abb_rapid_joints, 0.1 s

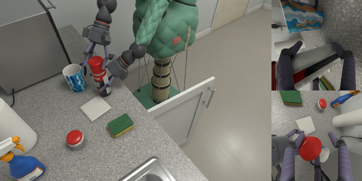R joints 57 -32 50 110 63 -13 26, 258 -605 1108, 28 -58 -77, 32 -70 64, 74. L joints -63 77 32 41 86 28 2, 233 -598 974, -22 -82 -53, -37 57 -73, 90. Torso joints 338. Camera 848 -743 1575, -58 33 -75, 55 83 -6
T_ROB_R: MoveAbsJ [57.1,-31.5,49.7,110.0,62.8,-13.3,25.7], vmax, fine, tool0;
T_ROB_R: g_MoveTo 74.2;
T_ROB_L: MoveAbsJ [-62.7,76.7,32.1,40.8,86.2,27.8,1.8], vmax, fine, tool0;
T_ROB_L: g_MoveTo 89.6;
Set_torso [337.7];

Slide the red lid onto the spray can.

T_ROB_R: MoveAbsJ [57.6,-33.4,55.4,106.6,60.6,-13.1,27.7], vmax, fine, tool0;
T_ROB_R: g_MoveTo 65.7;
T_ROB_L: MoveAbsJ [-62.7,76.9,32.2,40.5,86.6,27.9,1.5], vmax, fine, tool0;
T_ROB_L: g_MoveTo 79.0;
